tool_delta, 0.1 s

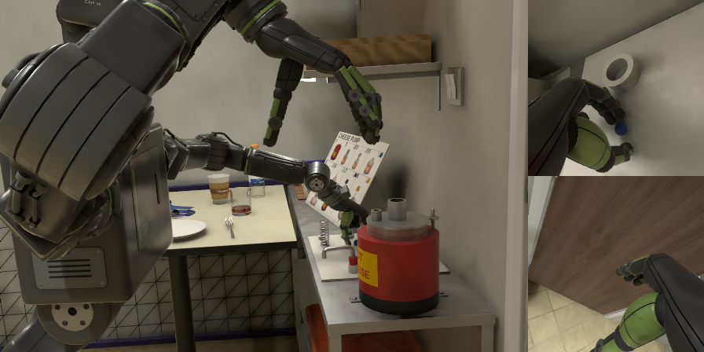R 62 76 625, 0 100 0, 100 0 -6, 96, tips 15 -12 123, 21 106 124, 4 106 125, -13 107 122, -28 104 102. L 227 476 1410, 0 100 1, -90 1 -43, 32, tips 15 -23 125, 24 -70 125, 6 -70 125, -10 -40 66, -22 -39 59. Base. Camera 501, -1 19 98, 100 6 0

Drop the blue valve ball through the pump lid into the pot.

R500500500500500500500 L500499500500500500490t500494500i500505500m500505500r500500500l501500500 B500500500
